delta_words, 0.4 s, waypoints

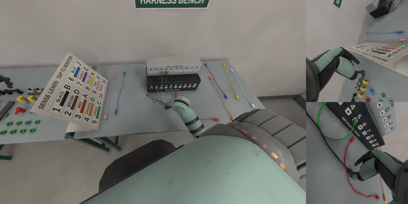R 200 593 341, 19 98 -8, 38 0 92, 12, tips 13 22 104, 13 58 105, 5 36 62. L -510 275 227, -24 97 8, -31 0 -95, 15, tips 13 -20 104, 13 -59 105, 5 -36 62. Base. Head -26 55. Camera 627, 1 83 55, 100 -1 0

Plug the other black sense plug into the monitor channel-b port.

R left 2 down 20 away 1 tipaway 0 close 10t500505499i500496500m500500500 L right 0 tipaway 0 open 1t500501501i500500500m500499500 B500500500
